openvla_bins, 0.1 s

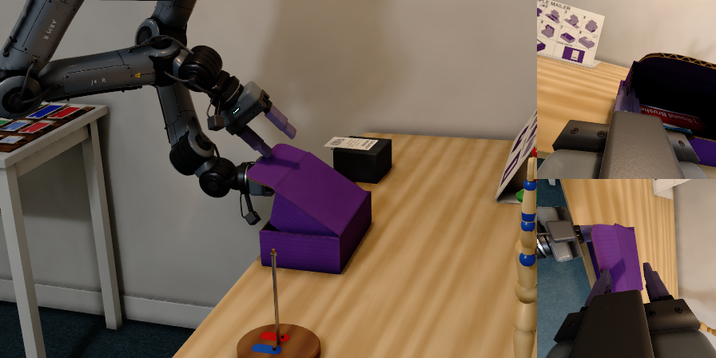R 18 -75 1702, 70 64 31, 70 -53 -48, 58. L 89 1 1812, 95 2 -32, -31 29 -90, 2. Base. Camera 730, -5 -94 -35

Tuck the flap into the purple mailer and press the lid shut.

129 135 130 130 125 135 158 128 128 128 128 128 128 0 128 128 128
